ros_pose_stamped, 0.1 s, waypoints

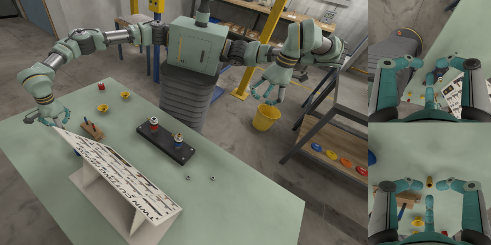R 587 -451 49, 0 0 -100, -56 -83 0, 29, tips 0 -23 133, 19 11 133, -20 11 133. L 344 349 315, 0 -1 -100, 76 65 -1, 29, tips 0 22 133, 19 -11 132, -20 -11 132. Base. Camera 955 161 685, -70 -11 -71, -29 95 13
right_pose: {position: {x: 0.5865, y: -0.4510, z: 0.0492}, orientation: {x: -0.957, y: 0.292, z: 0.002, w: 0.000}}
right_gripper: {position: 0.0291}
right_thumb: {thumb_x: 0.0000, thumb_y: -0.0228, thumb_z: 0.1328}
right_index: {index_x: 0.0193, index_y: 0.0115, index_z: 0.1328}
right_middle: {middle_x: -0.0195, middle_y: 0.0108, middle_z: 0.1327}
left_pose: {position: {x: 0.3440, y: 0.3487, z: 0.3150}, orientation: {x: 0.419, y: 0.908, z: -0.003, w: 0.000}}
left_gripper: {position: 0.0289}
left_thumb: {thumb_x: 0.0000, thumb_y: 0.0223, thumb_z: 0.1327}
left_index: {index_x: 0.0194, index_y: -0.0111, index_z: 0.1323}
left_middle: {middle_x: -0.0197, middle_y: -0.0113, middle_z: 0.1321}
base: {forward: 0.0000, left: 0.0000, turn_left: 0.000}

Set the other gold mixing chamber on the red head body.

right_pose: {position: {x: 0.5842, y: -0.4505, z: 0.0344}, orientation: {x: -0.955, y: 0.298, z: 0.001, w: 0.001}}
right_gripper: {position: 0.0288}
right_thumb: {thumb_x: 0.0000, thumb_y: -0.0227, thumb_z: 0.1326}
right_index: {index_x: 0.0199, index_y: 0.0116, index_z: 0.1330}
right_middle: {middle_x: -0.0199, middle_y: 0.0111, middle_z: 0.1331}
left_pose: {position: {x: 0.3442, y: 0.3488, z: 0.3146}, orientation: {x: 0.415, y: 0.910, z: -0.002, w: -0.001}}
left_gripper: {position: 0.0287}
left_thumb: {thumb_x: 0.0000, thumb_y: 0.0222, thumb_z: 0.1327}
left_index: {index_x: 0.0195, index_y: -0.0112, index_z: 0.1323}
left_middle: {middle_x: -0.0199, middle_y: -0.0108, middle_z: 0.1322}
base: {forward: 0.0000, left: 0.0003, turn_left: 0.001}
